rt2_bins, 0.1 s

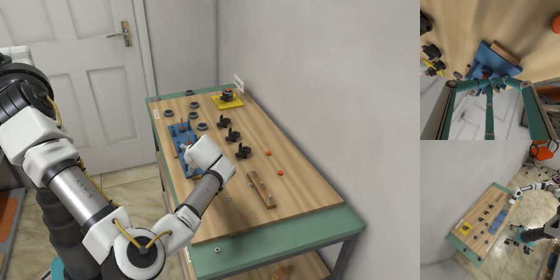R 466 -63 68, 14 73 -67, -99 12 -8, 5, tips 0 -8 198, 8 4 199, -9 4 199. Base. Camera 154 -885 782, 35 73 -59, 89 -45 -3

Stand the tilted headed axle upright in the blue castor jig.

0 129 129 131 122 127 133 255 128 128 128 128 129 128 128 128 128 128 128 128
